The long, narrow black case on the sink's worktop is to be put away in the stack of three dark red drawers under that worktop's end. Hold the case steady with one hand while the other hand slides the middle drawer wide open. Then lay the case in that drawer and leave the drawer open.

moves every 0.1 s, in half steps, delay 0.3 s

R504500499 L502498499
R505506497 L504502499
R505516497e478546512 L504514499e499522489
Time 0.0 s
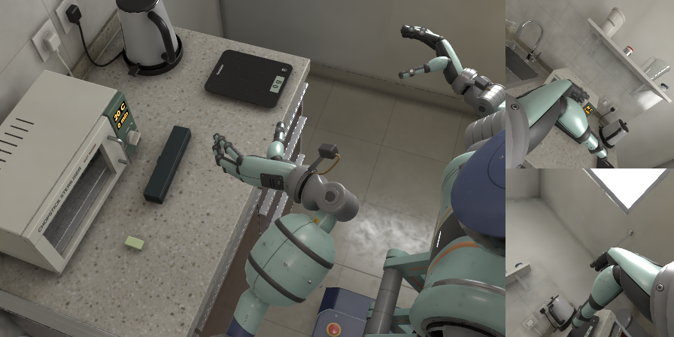C557 R575738478402506518516469594096t515488623i521606624m504606625r487607622e671760384 L485703396480524595598498521096t515512623i521394624m504394625r487393622e477728299

R504532499e477564514 L504530499e499538489
R504544499e477576514 L502542499e501552490
R504552499e478572512 L502548501e502558488
R504552499e480570511 L502548499e502556488
R504546499e480570511 L504544499e501550490
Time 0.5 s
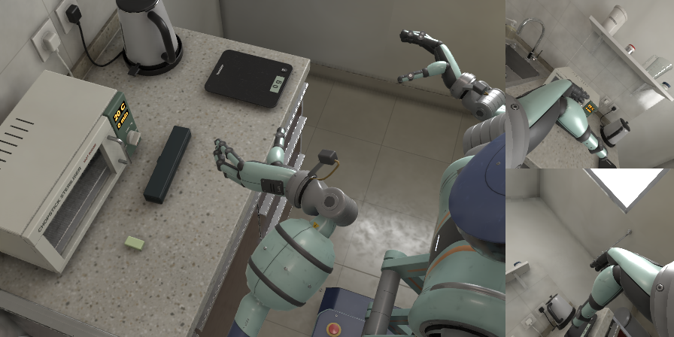C557 R575743478402506518516469594096t515488623i521606624m504606625r487607622e671763384 L486708396480524595598498521096t515512623i521394624m504394625r487393622e477732299

R504540499e478570512 L504538499e500546492
R504538499e478570510 L504536499e500544492
R504538499e478568510 L502536499e499544491
R505538497e478568510 L502536499e499544491
R505540497e478568510 L504536499e500546492
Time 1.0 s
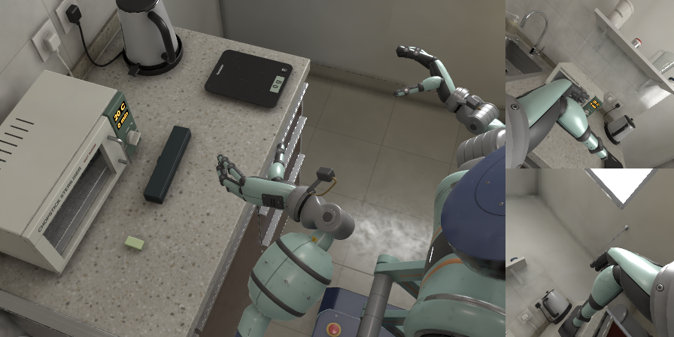C557 R575756478402506518516469594096t515488623i521606624m504606625r487607622e671774384 L486721396480524595598498521096t515512623i521394624m504394625r487393622e478745299

R504536499e478570510 L504532499e500544494
R504524499e475570513 L504522501e497534495
Re478552512 L502508501
hold
hold
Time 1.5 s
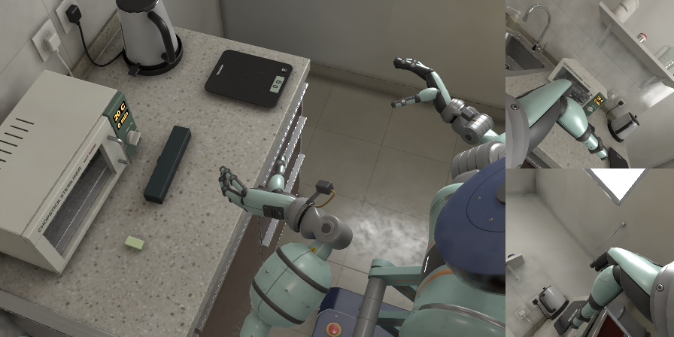C557 R575765478402506518516469594096t515488623i521606624m504606625r487607622e671785384 L486730396480524595598498521096t515512623i521394624m504394625r487393622e477755299

hold
hold
R496524513493498504500 L492508506494502500500t500498501i500502501m500502500r500502500
R484550526483496509500 L479514513485502502500t500495501i500505501m500506500r500506500
R472574537471496514500 L465520519479504502500t500492501i500508501m500509500r500509500
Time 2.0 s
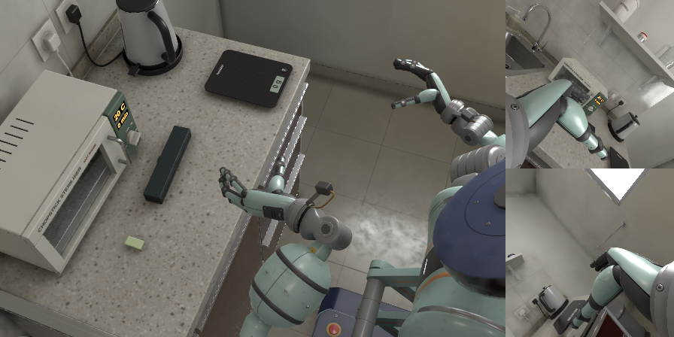C557 R575766478402506518516469594096t515488623i521606624m504606625r487607622e671789384 L485731396480524595598498521096t515512623i521394624m504394625r487393622e477756299

R464590541460498515500 L458526523474504503500t500490500i500509500m500510500r500510500
R455602538452498514500 L446532527470506503500t500490500i500510500m500510500r500510500e493482483
R452606533448498513500 L440536532465510504500t500495500i500504500m500505500r500505500e493478488
R453604525446502511500 L436540533466510502500m500501500r500504500e495482490
R452604521445504508500 L434542532468510503500t500491500i500504500m500502500
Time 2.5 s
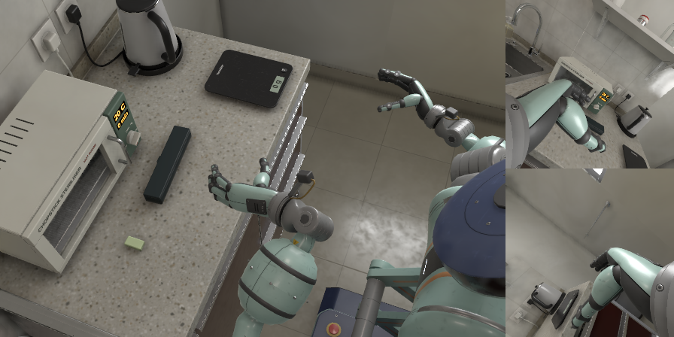C557 R567783486401500515515496599096t515488623i521606624m504606625r487607622e664797390 L477737401483540590598503518081t515501624i521405625m504405625r488404622e476755297

R452598514446506506500 L432542531470512503500t500498500i500501500m500502500r500501500
R453596511446506504500e412544515 L432542531470512503500t500496500i500502500r500501500
R452594506444510504500e441526530 L432542531472512504500t500502500m500501500
R455590505445512502500e457516543 L434544532474514503500t500502500
R456586505446514500500e460512548 L436542533478514504500
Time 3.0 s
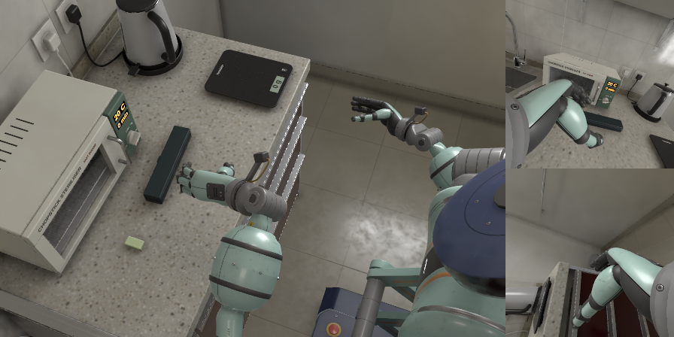C557 R553811493402499518516545588096t515488623i521606624m504606625r487607622e640814391 L458749409490565575599509505069t515494624i521410626m504410625r488410622e475749297

R455586503446514498500e462508555 L432544529480512504500
R456580501448516499500e460506557 L437542529482512505500
R456578501449518497500e439512548 L442540526484512505500
R456574499449518495500e418516535 L451536523488510507500
R457568497451518495500e410514529 L459532519490508505500
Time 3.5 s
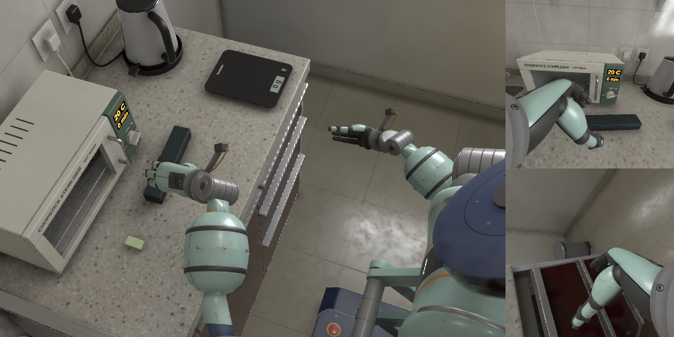C557 R540835495404510527523582552096t515488623i521606624m504606625r487607622e631817400 L439762417496580559599511491070t515495624i521411625m504410625r488410622e476745303

R461560496458518495500e416508529 L464528514490508505500
R470548497464516495500 L471522512492506506500
R476538497472512496500 L478516510494504505500
R482528497478508495500 L486512506497504503500
R490514497489504496500 L496506501
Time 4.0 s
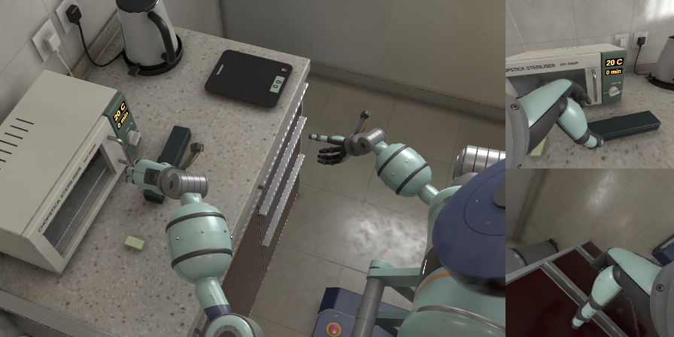C557 R529855495410527535532594508096t515488623i521606624m504606625r487607622e615820407 L426772422497587550597514480070t515495624i521411625m504410625r488410622e479744312

R498502499496502499500
R502498499
L505498497
hold
hold
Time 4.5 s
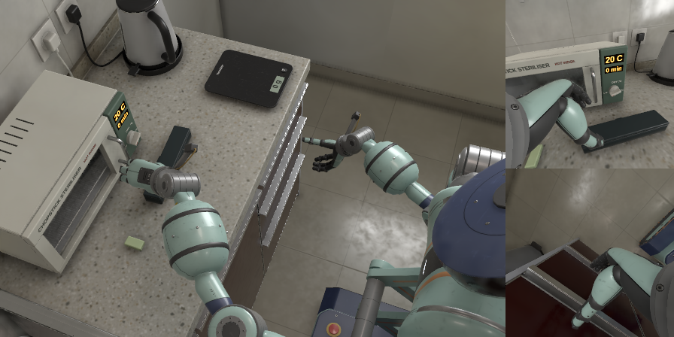C557 R526860495413534536534594494096t515488623i521606624m504606625r487607622e607820410 L423774424497588548596516478070t515495624i521411625m504410625r488410622e480744316

hold
R504498499 L507498496
hold
L505498497
hold
hold
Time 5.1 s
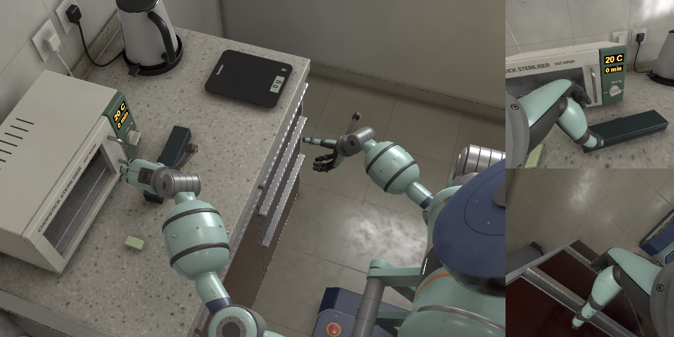C557 R526860494413534536534594494096t515488623i521606624m504606625r487607622e607820410 L423774423497588548596516478070t515495624i521411625m504410625r488410622e480744316

Rt505503501i500503499
Rt534524502i501513494m500508499r500503499
Rt556554489i503522488m500522495r499512496
Rt551579468i505531477m500535486r497524488
Rt513586454i504524480m500531484r496527484
Rt484563462m501519487
Rm501510491r498510492
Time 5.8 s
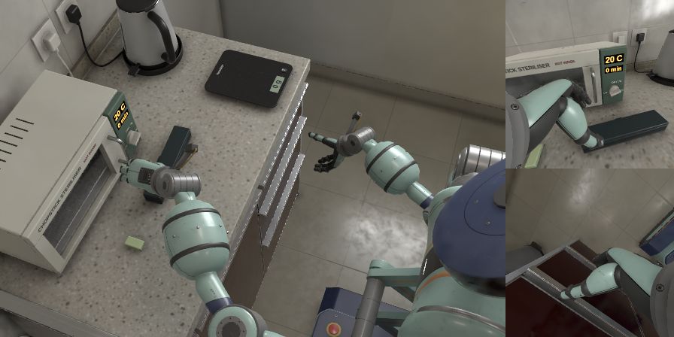C557 R526860494413534536534594494083t564525619i523623616m504623622r487615619e607820410 L423774424497588548596516478070t515495624i521411625m504410625r488410622e480744316

Rt489510495i501501498r499504496
Rt497501500i499485508m500492505r500498501
Rt503497502i498462511m500467515r501480510
Rt504496503i497451502m500446510r503457511
Rt506495503i498464494m500452499r503449500
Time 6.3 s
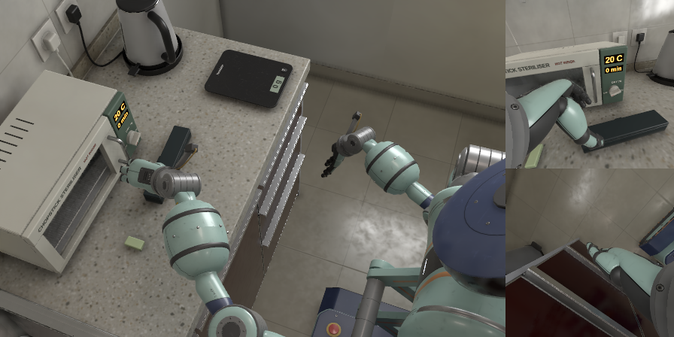C557 R526860494413534536534594494028t559602576i526638604m505651605r483640603e607820410 L423774424497588548596516478070t515495624i521411625m504410625r488410622e480744316

Rm500472494r502462492
Rt502498501i500493496
Ri500496497m500494497
hold
R491500503 L506506500
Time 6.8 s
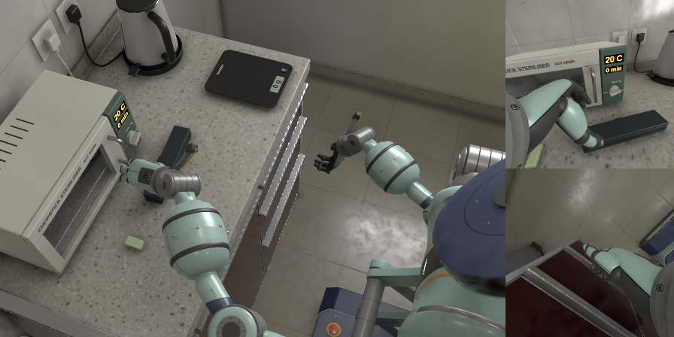C557 R526860494413534536534594494000t564596580i523584607m505588614r486581607e607820410 L423774424497588548596516478070t515495624i521411625m504410625r488410622e480744316

R472502510 L510522507
R455504518 L510540514
R447506521 L509546517
R445504521500502500500 L510546516
R449502518 L513542512e520514536
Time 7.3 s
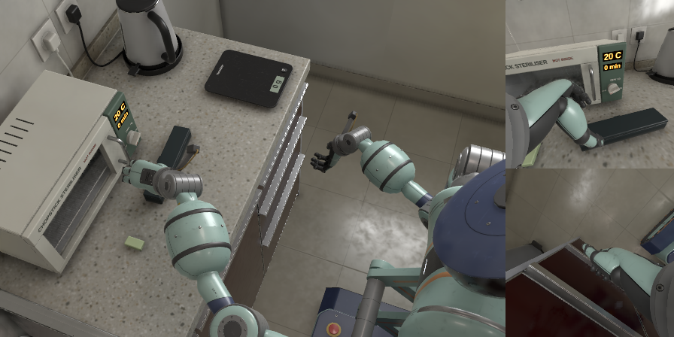C557 R522861496413534536534594494000t565596580i523580605m505584611r487578606e604820411 L424778425497588548596515478070t515495624i521411625m504410625r488410622e481746317

R457500516 L510536507500500500500e517504532
R464498514 L508528507e517500532
R472498510 L509522505
R479496508 L508514502
R488496505 L508510500
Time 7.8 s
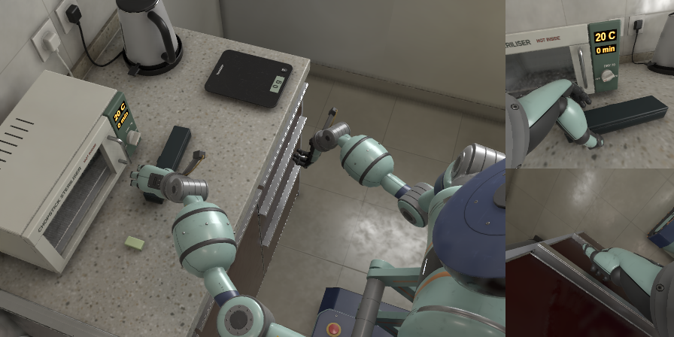C557 R508862501413534537534594494000t565596580i523580605m505584611r487578606e592817418 L425790429497588548596515478070t515496624i521411625m504410625r488410622e483749322

R496498501
hold
L506498495
hold
hold
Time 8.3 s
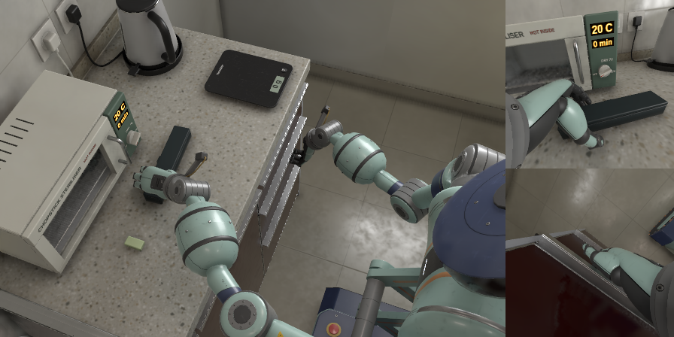C557 R504862503414535537535594493000t565596580i523580605m505584610r487578606e587816420 L425793431497588548596516478070t515496624i521411625m504410625r488410622e485750324

R498492501m500500502 Lt500498500i500501500m500502500r500502500
R498486501 Lt500495500i500505500m500505500r500505500
R498482501 Lt500491500i500508500m500508500r500508500
R498482501i500495498r501495498 Lt500490500i500510500m500510500r500510500
R496484501i500494496m500492495r501494495 Lt500489500i500510500m500511500r500511500
R496486501t499500500i500494496m500491494r500494495 Lt500490500i500511500m500511500r500511500
Rt497501500i500494496m500491495r500494496 Lt500490500i500511500m500510500r500507500
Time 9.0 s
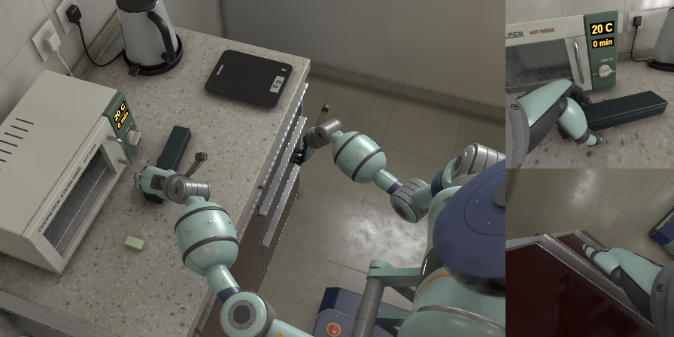C557 R504861503414535537535593493000t565596580i523580605m505588612r487578606e587816420 L425793431497588548596515478057t515489624i521417625m504417625r488417622e485750324

Rt496502499i500493497m500492497r500494497 Lt500494499i500503499m500501499r500501500
Rt495502499i500493496m500492496r500494496 Lt501477495i500510498m500503498r500503499
Rt495502499m500493497 Lt503462488i499518495m500508497r500505499
Rt495502499 Lt503460486i499521494m500511497
Rt496502499i500497498m500498499r501497499 Lt503459485i499525493m500514496
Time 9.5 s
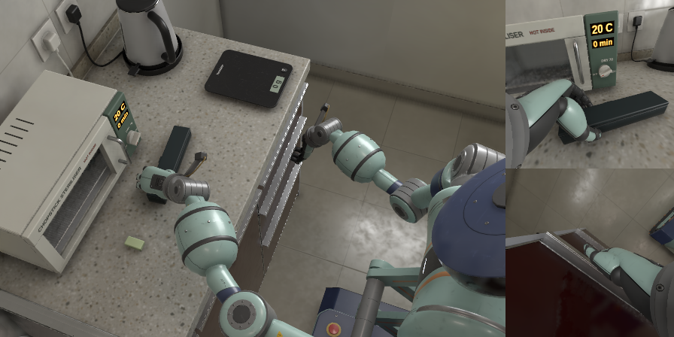C557 R504860503413534537534594494000t561597579i523573600m505577604r487570600e587816420 L425793431497588548596515478043t516483625i521426626m504426625r488426622e485750324

Ri500497499 Li500525493r501506499
hold
Ri500498499r500497499 Lt502459485
Rt501500500
Rt502499501
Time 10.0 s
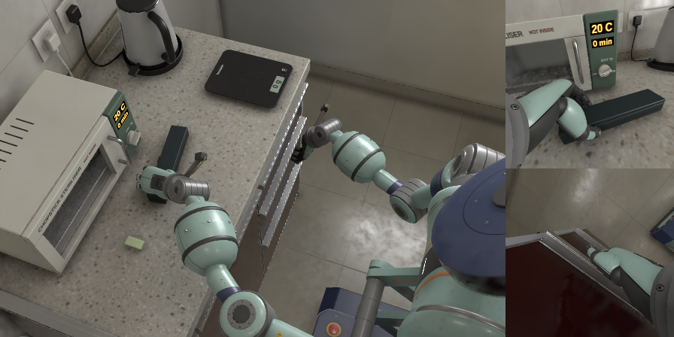C557 R503860503413533537533594494000t555600578i523572600m505572601r488569600e587816420 L425793431497588548596515478040t517481625i520426625m503426625r487427622e485750324

Rt504498501r500497499
Rt504498501
L509494492
Rt503499500 Lt500459485
hold
Rt502499500
hold
R512492495t502499501
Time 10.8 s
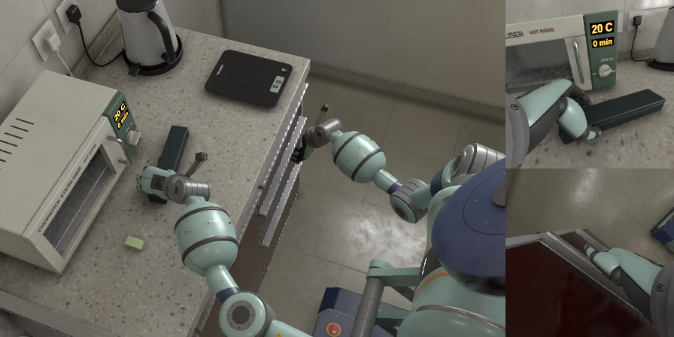C557 R503860503413533537533594494000t560598579i523573600m505572601r487570600e587816420 L426793430497588548596515478040t516481625i521426625m503426625r488427622e484750323

R526492489e511500505
R545494482r500497498
R569494473i499497498m500497498r500497498
R595496462t499500500i499497498
R607496458t498501499i500497498
R605496457i500497498m500499500
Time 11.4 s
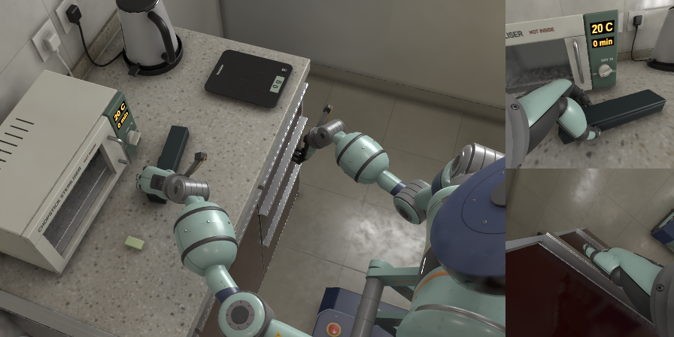C557 R506859502413531537532595495000t563596580i523573602m505572602r487570601e590817419 L425793431497588548596515478040t516481625i521426625m503426625r488427622e484750323

R605496459e574504464
R607496458e576498463
R608496456i500498498e573496460
R608498456t501500500e572492457
R607498458e575486460 Lt500459485m501513497
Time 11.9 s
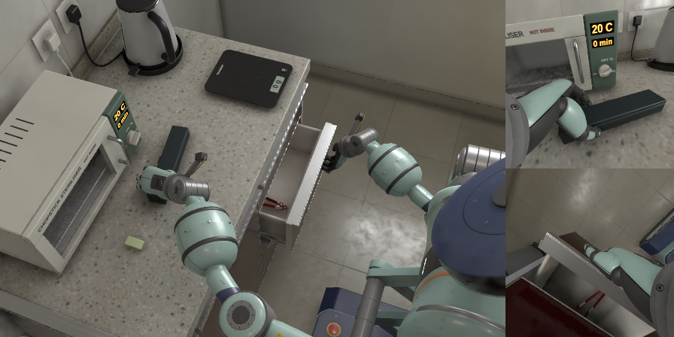C557 R530859493413533537533594494000t561597579i522572601m505571601r487570600e610821407 L425793430497588548596515478040t516481625i521426625m503426625r488427622e484750323

R610498456t501499501e592472472
R612500457e596462475
R612500457e599450478
R609500458t501500500e603440486
R602500460e591440490
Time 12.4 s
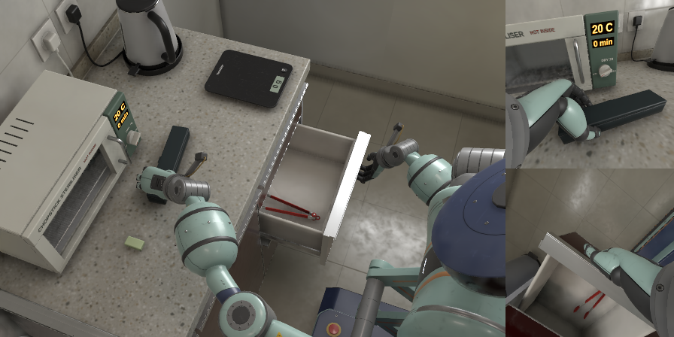C557 R557859482413533537533594494000t562597579i522572601m505571601r487570600e634817394 L425793430497588548596515478040t515481625i521426626m504426625r488426622e484750323

R590500465e564452484
R573500472e539466481
R557500478e523478486
R540500485
hold
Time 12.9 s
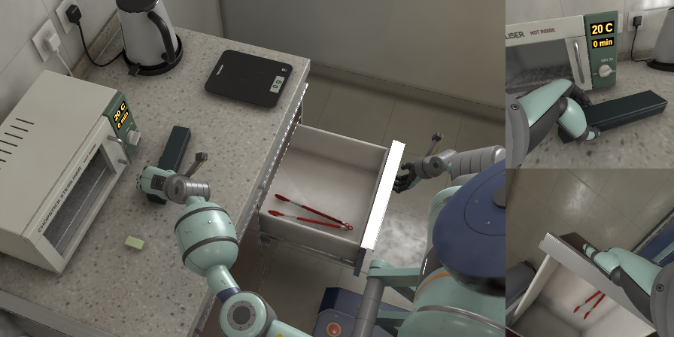C557 R581859472413533537533594494000t563596580i522572600m505571601r487569600e659802387 L426793430497588548596515478040t515481625i521426626m504426626r488426622e484750323

hold
R509500499
hold
R506504500i500499500m500501501r500499500 L508486494
R500508500t500499500i500503502m500505504r500503502 L513468491
R499516498t501499500i501507504m500511508r500506503 L525448493
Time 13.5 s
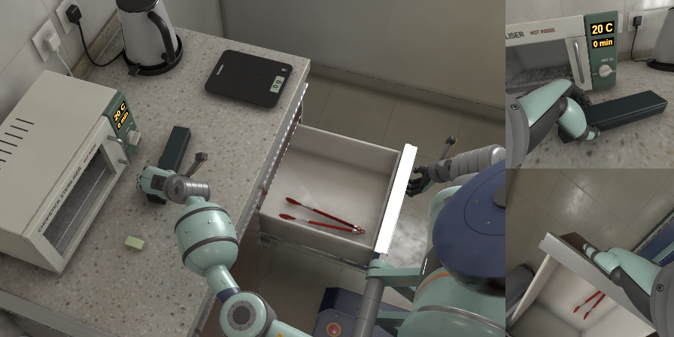C557 R589860469413533537533594494000t563596580i522572600m505571601r487569600e663798384 L426793430497588548596515478040t515481625i521426626m504426626r488426622e484750323

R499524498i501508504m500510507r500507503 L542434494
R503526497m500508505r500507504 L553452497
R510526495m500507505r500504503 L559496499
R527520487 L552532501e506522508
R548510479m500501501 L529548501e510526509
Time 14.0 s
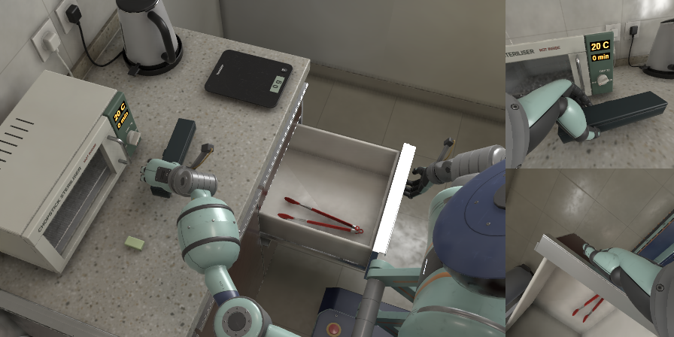C557 R588863470413534536534594494000t564596580i523579604m505581608r487575603e661799384 L431782430497588548596516478040t514481625i521426626m504426626r488426622e482747320

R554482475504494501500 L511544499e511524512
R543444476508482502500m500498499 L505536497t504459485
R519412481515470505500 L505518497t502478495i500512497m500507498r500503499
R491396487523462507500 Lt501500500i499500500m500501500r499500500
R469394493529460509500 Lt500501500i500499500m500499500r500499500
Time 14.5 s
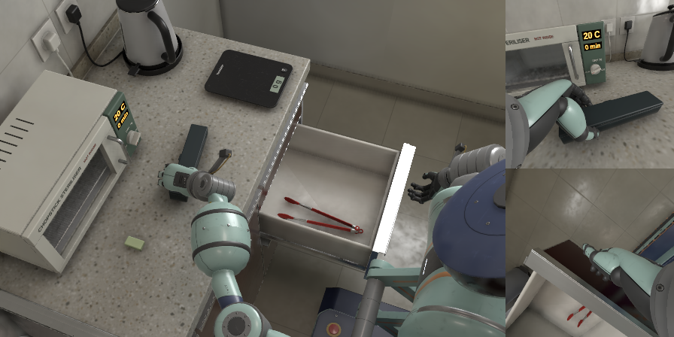C557 R597863466412533534534594497000t564596580i523580604m505585611r487578606e665795381 L439791430497588548596515478040t513481624i521426626m504426626r488426622e482750318

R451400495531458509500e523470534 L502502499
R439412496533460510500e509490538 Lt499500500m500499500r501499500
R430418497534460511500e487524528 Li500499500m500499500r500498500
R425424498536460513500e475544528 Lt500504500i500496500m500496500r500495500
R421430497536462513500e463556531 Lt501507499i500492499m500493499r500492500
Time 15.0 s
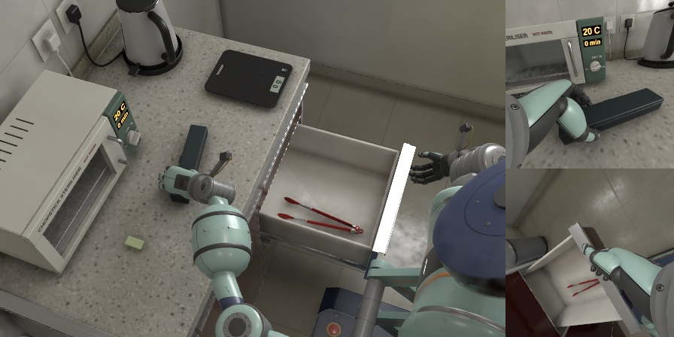C557 R590836462403523507524592530000t564596580i523580604m505584611r487578606e676780383 L439793430497588548596515478044t514483625i521424626m504425626r488425622e482752318

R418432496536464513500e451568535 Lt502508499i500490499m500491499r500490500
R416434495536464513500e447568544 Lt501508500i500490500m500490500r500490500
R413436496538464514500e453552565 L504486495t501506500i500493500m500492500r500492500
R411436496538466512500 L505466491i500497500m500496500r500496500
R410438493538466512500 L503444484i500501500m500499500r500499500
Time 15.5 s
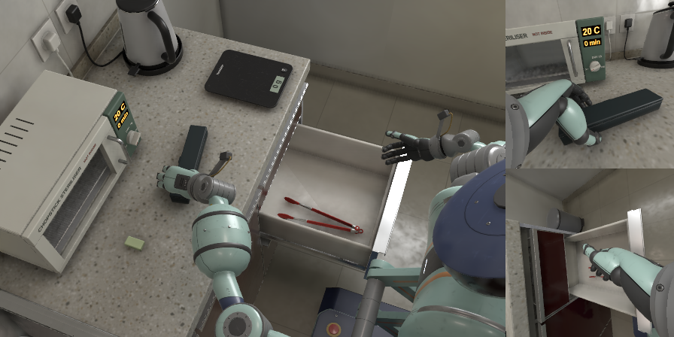C557 R568816459403515479498578562000t564596580i523580604m505584611r487578606e670789387 L439793430497588548596515478061t514491624i521414625m504416625r488415622e482752318

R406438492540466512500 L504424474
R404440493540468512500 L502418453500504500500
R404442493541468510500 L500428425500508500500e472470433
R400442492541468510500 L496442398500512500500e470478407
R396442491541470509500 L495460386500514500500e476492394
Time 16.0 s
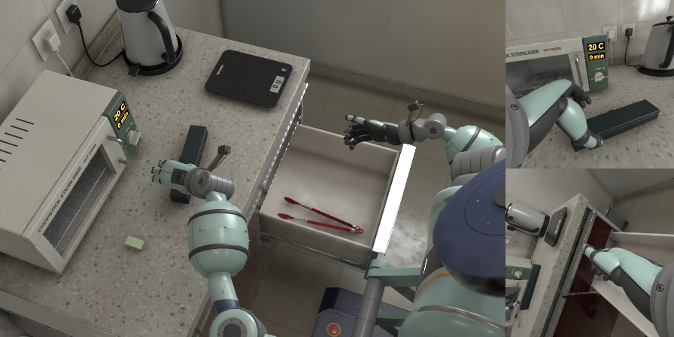C557 R543800456413517454467550580000t564596580i523580604m505584611r487578606e660798405 L440780426497588548596516478070t515496624i521411625m504410626r488410622e480747315

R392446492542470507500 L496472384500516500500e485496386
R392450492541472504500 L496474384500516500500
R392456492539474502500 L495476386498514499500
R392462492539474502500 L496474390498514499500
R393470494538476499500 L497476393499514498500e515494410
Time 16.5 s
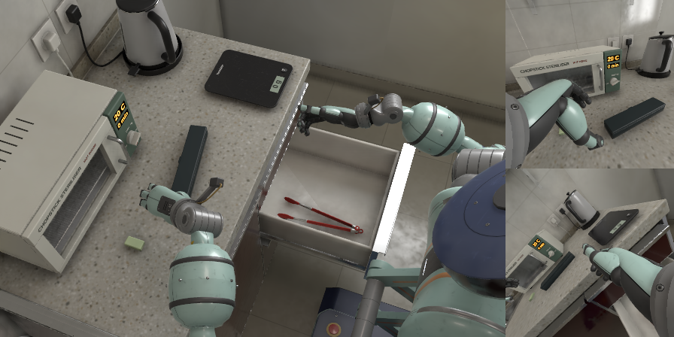C557 R515786453427531439440514579000t564596580i523580604m505584611r487578606e641800434 L438768399502587548593516467070t515496624i521411625m504410626r488410622e473741287

R393476494537478497500e367462558 L497478394501514498500e519492412
R394478492535480494500e350486531 L496476396500514500500
R390488491535480490500e330508502 L497484394498514499500
R384482489537478488500e324486494 L496472398500514500500
R386486484538478485500e337460494 L498478405500512500500
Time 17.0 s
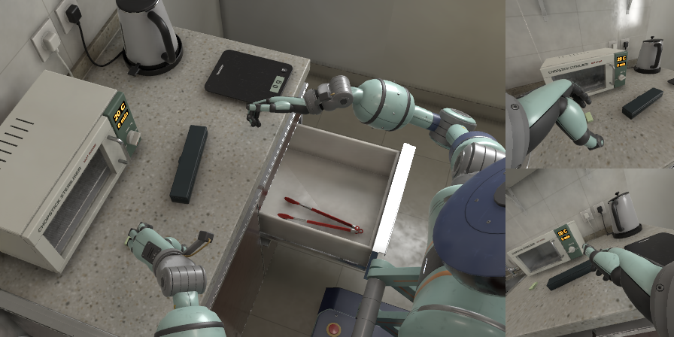C557 R486778451442554439423489563000t564596580i523580604m505584611r487578606e613789456 L437762370508588548588516456070t515496624i521411625m504410626r488410622e477738258

R394486484536480484500 L498482418500510500500
R410488487532484485500 L500484433501508498500
R424492487526488485500 L499488448501506498500
R441494488520490489500 L501492469498504499500
R459496491515494492500
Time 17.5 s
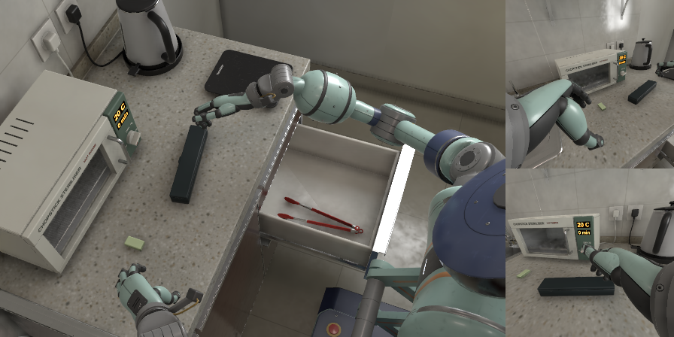C557 R457776449462579452411482542000t564596580i523580604m505584611r487578606e574782457 L436757345513588546583516446070t515496624i521411625m504410626r488410622e487737237

R478498495509496497500
hold
R503498497500500500500
hold
hold
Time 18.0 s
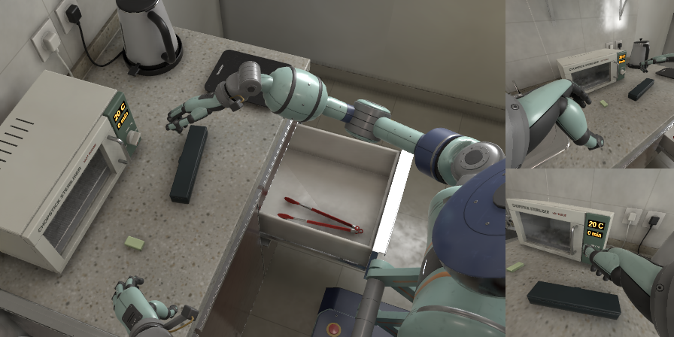C557 R445775448472588462407484533000t564596580i523580604m505584611r487578606e557772454 L436756340515588546582515444070t515496624i521411625m504410626r488410622e490737232

hold
hold
hold
L502500501
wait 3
Rt502498501i500501502
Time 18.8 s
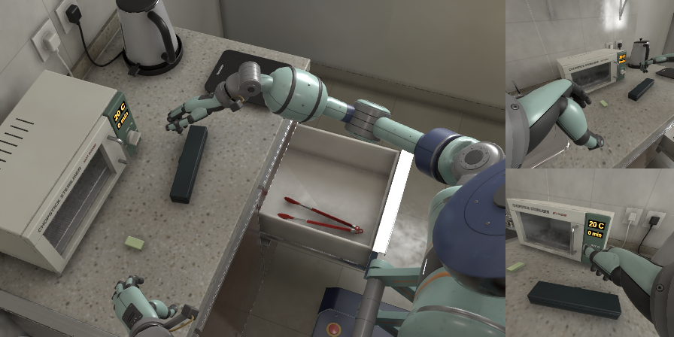C557 R445775448472588462407485533000t564596580i523580604m505584611r487578606e557772453 L435756340515588546582515444070t515496624i521411625m504410626r488410622e490737232

Rt511483511i499506511m500503503r500501502
Rt508452530i498515518m500507507r500507508
Rt483424541i498521516m500513511r500517513
Rt446418532m500518511r501523512
Rt449444514i499505501r501519507
Rt469467499i500502499m500507502
Rt490485497
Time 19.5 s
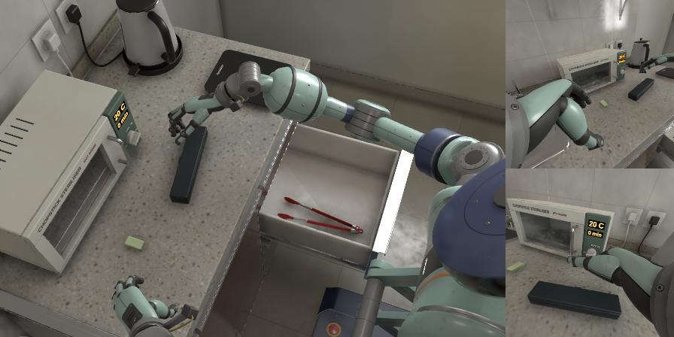C557 R445775448472588461407485533031t572550610i522598624m504592619r487588615e557772453 L435756340515588546582515444070t515496624i521411625m504410626r488410622e490737232

Rt492493498
Ri500501500
R501502498t496503501i500493502m500498500r500498500
R492520493500492500500t499506501i500489501m500494500r500495500
R485538487500486500500t500509501i500487501m500491500r500492500
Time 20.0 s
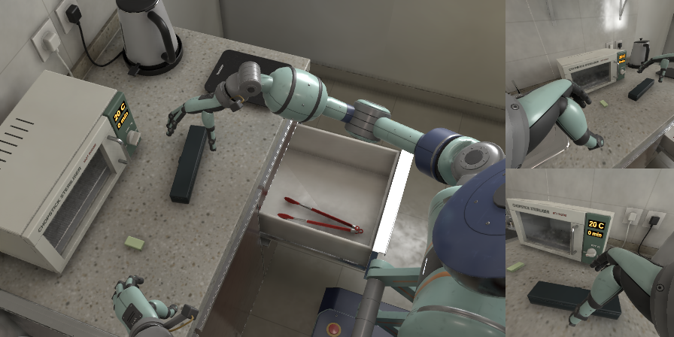C557 R445775448472588461407485533096t519488623i521605624m504606625r488607622e557772453 L435756340515588546582515444070t515496624i521411625m504410626r488410622e490737232

R486548483500488500500t500510500i500495500m500490500r500490500
R493548481i500496500m500490500r500490500
R499542483t499504500i500497500m500495500r500496500 L504498499
R502532486t500502500i500499500m499500500r500496500
R502524488t500511500i500495500m500498500
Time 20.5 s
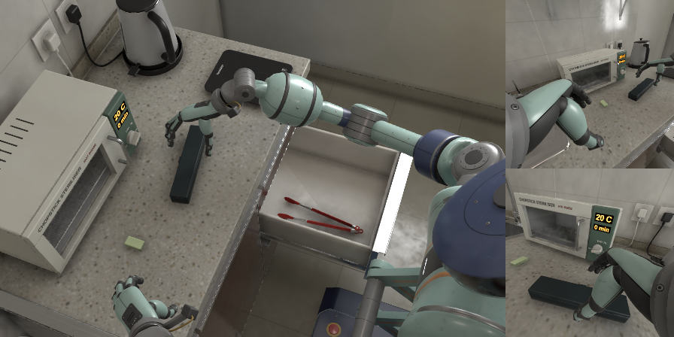C557 R442783446475588460405485526082t516498624i521593626m504597625r488598622e555774451 L435756340515588546582515444070t515496624i521411625m504410626r488410622e490737232

R500516492t500502500i500499500m500498500r500500499
R502508494t500506500i500497500m500497500r500499500
Rt500497500i500501500
Ri500501500
R504498499
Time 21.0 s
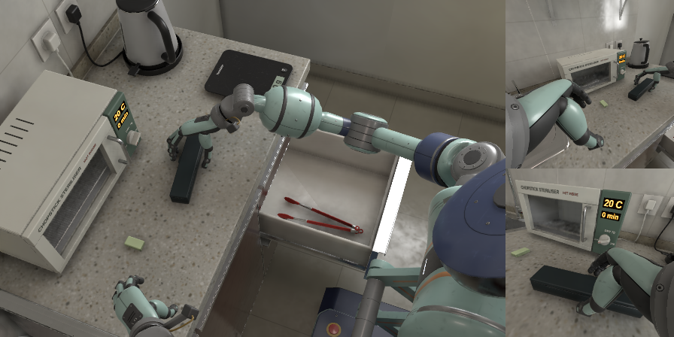C557 R441791443475588460405485526067t515508624i521588625m504591625r488591622e556779449 L436756340515588546582515444070t515496624i521411625m504410626r488410622e490737232

hold
Rt500501500r500501500
Rt500504500i500497500m500496500r500497500
Rt500507500i500493500m500493500r500493500
Rt500510500i500490500m500490500r500490500
Rt500511500i500489500m500489500r500490500
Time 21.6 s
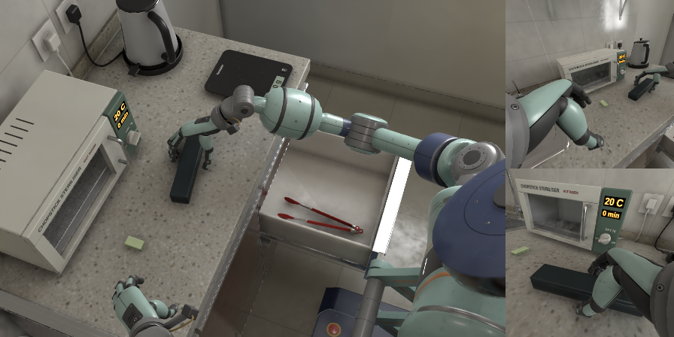C557 R441792443475588460405485526069t515505624i521589626m504589625r488590622e556779449 L436756340515588546582515444070t515496624i521411625m504410626r488410622e490737232

Rt500510500i500490500m500489500r500490500
Rt500505500i500502500m500489500r500489500
Rt500507499i500495499m500500499r500495500
Rt502524495i499486497m500497498r500497499
Rt503538488i499478495m500493497r500495498
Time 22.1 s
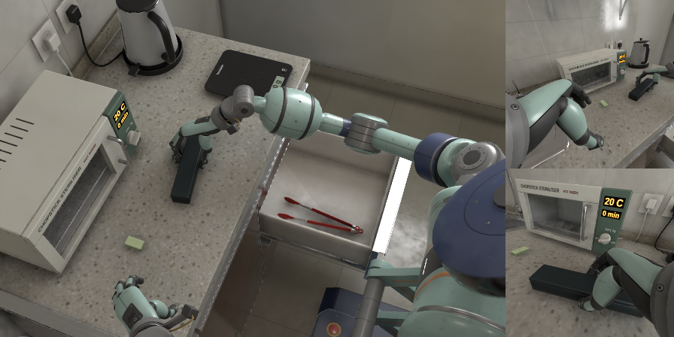C557 R441792443475588460405485526046t515516625i521578626m504575625r488577622e556779449 L435756340515588546582515444070t515496624i521411625m504410626r488410622e490737232

Rt503540486i499478494m500491497r500493498
R505482497t503541485i500475494m500488497r500494499
R507460496
R525438495t502540485
R547428491t501540485i500479494
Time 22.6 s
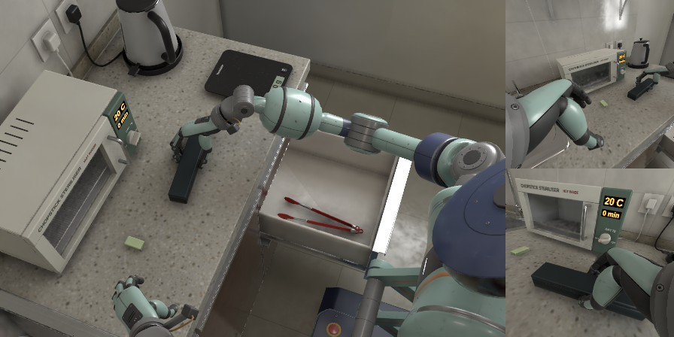C557 R441792443475588460405485526042t516519624i520576625m504574624r488574621e556779449 L435756340515588546582515444070t515496624i521411625m504410626r488410622e490737232

R577430494499502498500
R604444496498502493500
R617464500499504489500
R618478505500506485500
R601490504500508485500
